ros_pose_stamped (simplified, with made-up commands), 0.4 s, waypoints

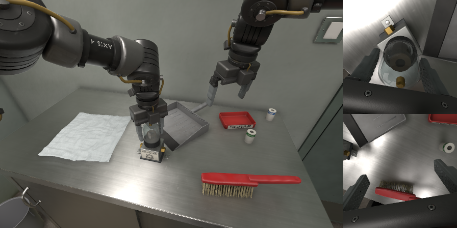R 574 -218 240, 15 5 -99, 30 -95 0, 110. L 574 26 108, 0 0 -100, 43 -90 0, 66. Camera 137 -8 511, 80 -7 -59, -9 -100 0
right_pose: {position: {x: 0.5737, y: -0.2182, z: 0.2404}, orientation: {x: -0.986, y: -0.150, z: -0.076, w: 0.012}}
right_gripper: {position: 0.1100}
left_pose: {position: {x: 0.5738, y: 0.0260, z: 0.1082}, orientation: {x: -0.976, y: -0.220, z: -0.001, w: 0.000}}
left_gripper: {position: 0.0662}

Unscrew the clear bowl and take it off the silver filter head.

right_pose: {position: {x: 0.5739, y: -0.2182, z: 0.2405}, orientation: {x: -0.986, y: -0.150, z: -0.076, w: 0.012}}
left_pose: {position: {x: 0.5741, y: 0.0262, z: 0.1082}, orientation: {x: -0.975, y: -0.222, z: -0.001, w: 0.000}}
left_gripper: {position: 0.0542}
